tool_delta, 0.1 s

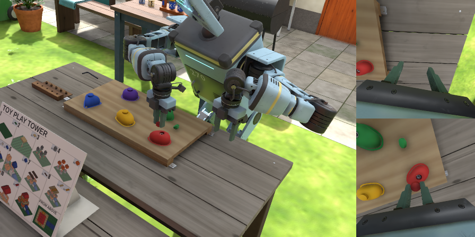R 0 760 1142, 0 100 1, 69 1 -72, 24. L 236 729 1059, 0 100 0, 69 0 -73, 62. Base. Camera 1684, 5 54 84, 100 -9 0

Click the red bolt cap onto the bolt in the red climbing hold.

R498512500500499500491 L500499501500500500500 B500500500
